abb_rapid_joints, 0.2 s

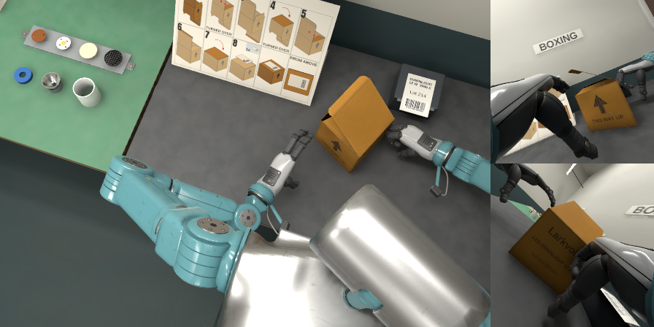R joints 78 29 -126 68 45 37 32, 526 -64 881, 21 55 -81, 28 76 59, 34, tips 15 -17 121, 19 31 88, 5 33 87. L joints 38 54 -101 123 112 68 -49, 381 132 929, 66 -42 -63, -71 -5 -71, 96, tips 15 22 118, 21 -116 118, 4 -117 120. Torso joints 369. Base. Camera -48 136 2102, 30 10 -95, 32 -95 0
T_ROB_R: MoveAbsJ [78.4,29.0,-126.0,67.8,45.4,36.8,31.8], vmax, fine, tool0;
T_ROB_R: g_MoveTo 33.8;
T_ROB_R: Set_thumb [15.2,-16.9,121.2];
T_ROB_R: Set_index [19.2,30.7,87.9];
T_ROB_R: Set_middle [5.5,33.1,87.0];
T_ROB_L: MoveAbsJ [38.5,54.4,-101.1,123.5,112.5,68.4,-48.5], vmax, fine, tool0;
T_ROB_L: g_MoveTo 96.0;
T_ROB_L: Set_thumb [14.7,22.1,117.7];
T_ROB_L: Set_index [20.7,-115.8,118.2];
T_ROB_L: Set_middle [3.8,-116.6,119.6];
Set_torso [368.8];
Set_base [0.0,0.0,0.0];

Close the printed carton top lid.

T_ROB_R: MoveAbsJ [77.5,21.3,-128.1,53.2,36.8,46.8,43.6], vmax, fine, tool0;
T_ROB_R: g_MoveTo 33.9;
T_ROB_R: Set_thumb [16.0,-16.8,121.3];
T_ROB_R: Set_index [19.2,30.6,87.7];
T_ROB_R: Set_middle [5.4,33.2,86.5];
T_ROB_L: MoveAbsJ [40.4,57.3,-103.2,123.5,108.1,63.9,-52.1], vmax, fine, tool0;
T_ROB_L: g_MoveTo 95.6;
T_ROB_L: Set_thumb [15.2,22.3,118.0];
T_ROB_L: Set_index [20.7,-116.0,118.2];
T_ROB_L: Set_middle [3.8,-116.7,119.6];
